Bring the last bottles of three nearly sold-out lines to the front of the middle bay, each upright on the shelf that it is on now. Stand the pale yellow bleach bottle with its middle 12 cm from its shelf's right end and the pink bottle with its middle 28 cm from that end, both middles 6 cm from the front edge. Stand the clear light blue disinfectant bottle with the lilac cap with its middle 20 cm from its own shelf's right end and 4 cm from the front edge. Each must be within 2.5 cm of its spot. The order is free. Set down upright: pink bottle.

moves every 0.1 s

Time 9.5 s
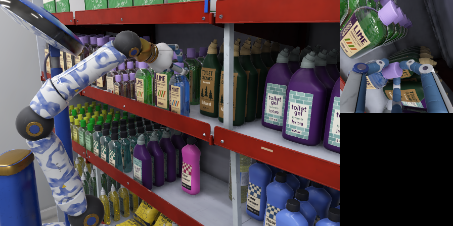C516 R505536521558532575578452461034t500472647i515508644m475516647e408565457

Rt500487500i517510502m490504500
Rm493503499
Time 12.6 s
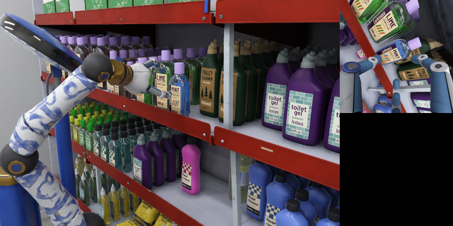C516 R488550499558532575578452460074t500455647i539522647m461523647e398588449

R500521500e501521501
R500521500e501521501
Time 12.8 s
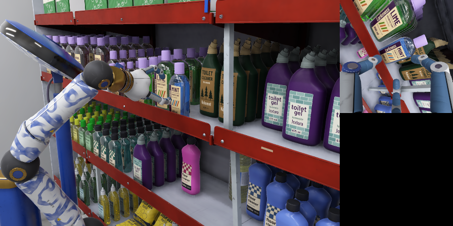C516 R488554499558532575578452461074t500455647i539522647m461523647e398593450

R501522500e500521500
R501521500e500520500
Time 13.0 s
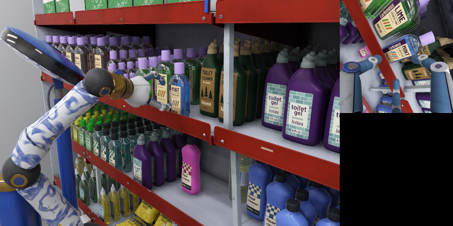C516 R488559499558532575578452461074t500455647i539522647m461523647e398598450

R500519500e501519500
R500519500e501520500
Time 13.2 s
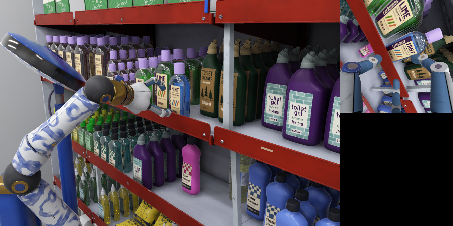C516 R488564499558532575578452461074t500455647i539522647m461523647e398602450

R500520500e500520500
R500520500e500520500
